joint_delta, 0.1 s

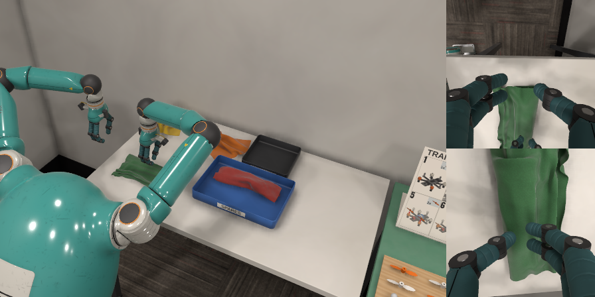R joints 143 48 -97 98 113 -78 -100, 491 -23 74, 0 0 -100, -100 9 0, 12, tips 0 -14 145, 12 14 147, -12 15 147. L joints 152 77 -100 116 -67 83 65, 466 170 136, 9 -1 -100, 100 -3 9, 32, tips 0 25 146, 12 -24 147, -12 -24 147. Torso joints 319. Base. Camera -546 -745 1163, 71 29 -64, 42 -91 5

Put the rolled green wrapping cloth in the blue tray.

R500500500500500500500492t500504500i500495500m500495500 L500500500500500500500501t500500500i500501500m500500501 B500500500
